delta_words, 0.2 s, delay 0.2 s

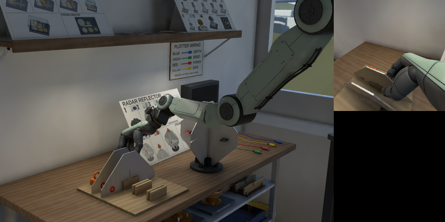R -141 560 1543, -21 86 -47, -81 12 57, 21, tips 19 27 148, 27 68 150, 5 67 150, -13 45 71. Base. Camera 651, 1 23 97, 100 -2 0

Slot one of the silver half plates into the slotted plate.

R left 5 down 9 near 6t500500500i501501500m500500500r500500501
